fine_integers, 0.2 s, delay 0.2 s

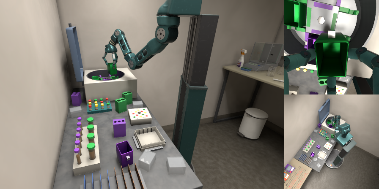R 467 -313 294, 0 1 -100, -100 1 0, 61, tips 0 -40 152, 35 20 152, -32 18 152. Base. Camera 222 957 610, -1 -91 -42, -100 0 3
46653,-31268,29447,-22058,22284,118,6099,0,-3982,15177,3479,2009,15185,-3151,1819,15160,0,0,0

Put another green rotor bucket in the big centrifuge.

44214,-37813,26483,-19983,24230,-57,4616,0,-2643,14827,1979,658,14685,-1879,1035,14760,0,0,0
